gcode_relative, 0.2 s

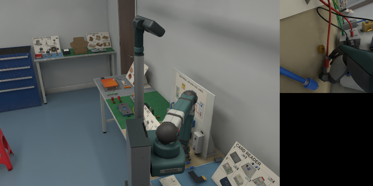R 339 354 850, 51 -2 -86, 5 100 1, 12, tips 18 28 106, 17 66 107, 6 44 72. Base. Camera -225 -975 2063, 13 89 -44, 99 -15 0

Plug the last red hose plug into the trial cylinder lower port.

G91 G1 X-2.4 Y0.8 Z0.3 A0.2 B3.2 C-2.3 S12.4
M100 (middle) 0.0 0.0 1.4
